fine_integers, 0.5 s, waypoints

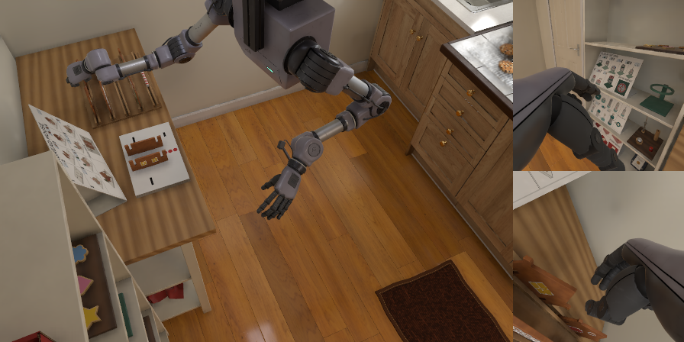R 529 -665 180, -15 -60 -79, 97 -22 -1, 24, tips 15 28 124, 22 66 125, 5 66 125, -11 40 66, -27 38 60. L 298 300 244, 63 -29 -72, -63 -74 -25, 96, tips 15 12 123, 26 -105 124, 5 -106 125, -16 -106 122, -40 -102 103. Base. Camera 753 881 1425, -35 -47 -81, -80 60 -1
52891,-66536,18035,20670,16530,-7240,2374,1481,2763,12397,2220,6634,12513,500,6640,12519,-1129,3981,6557,-2707,3774,5971,29776,30011,24399,26652,-11351,11640,9600,1504,1199,12309,2592,-10543,12443,500,-10620,12530,-1612,-10640,12166,-3973,-10205,10317,0,0,0

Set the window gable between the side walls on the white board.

52883,-66567,17151,20640,16506,-7282,2381,1494,2823,12402,2202,6547,12509,500,6555,12513,-1150,3978,6567,-2722,3712,5890,29732,30044,24404,26677,-11319,11590,9600,1500,1195,12310,2592,-10540,12445,500,-10616,12531,-1612,-10640,12166,-3972,-10203,10318,27,1,3
